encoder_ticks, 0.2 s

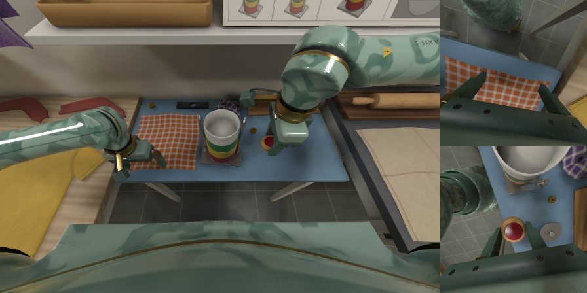R joints 106 41 -93 134 -121 107 -29, 355 -137 172, 1 -1 -100, 100 -4 1, 48. L joints 66 64 -78 135 100 -106 106, 345 249 45, -1 0 -100, -5 100 0, 110. Torso joints 269. Base. Camera 160 0 505, 48 0 -88, -1 -100 0
3255,2516,991,3575,674,3262,1721,48,2798,2774,1166,3583,3185,844,3258,110,269,0,0,2048

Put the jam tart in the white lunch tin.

3271,2437,1033,3569,707,3288,1783,48,2797,2774,1166,3583,3184,845,3257,110,269,0,0,2048
